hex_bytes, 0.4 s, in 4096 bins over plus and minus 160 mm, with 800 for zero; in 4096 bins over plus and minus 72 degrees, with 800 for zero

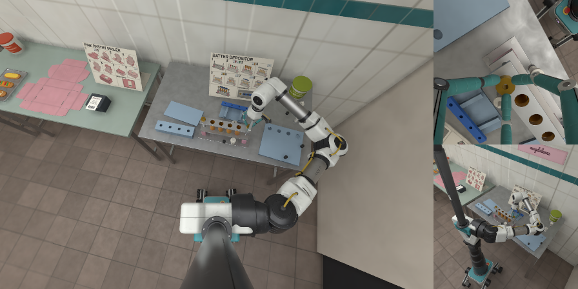R 188 891 459, -2 100 1, -97 -2 -23, 22, tips 0 -16 198, 13 9 198, -17 11 199. Base. Head 0 69. Camera 1095, 0 93 36, 100 0 0

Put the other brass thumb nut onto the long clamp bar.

8017F087C7F77F5800F50800800800800800800800800800800800800800800
